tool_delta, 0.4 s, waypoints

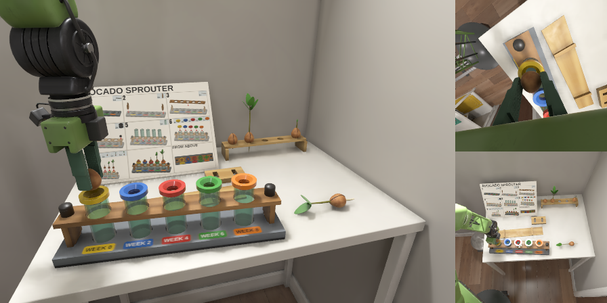R -264 255 437, 0 100 0, 1 0 100, 34. Base. Camera 402, 0 40 92, 100 1 0

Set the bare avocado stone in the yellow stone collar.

R500500518500499500489 B500500500
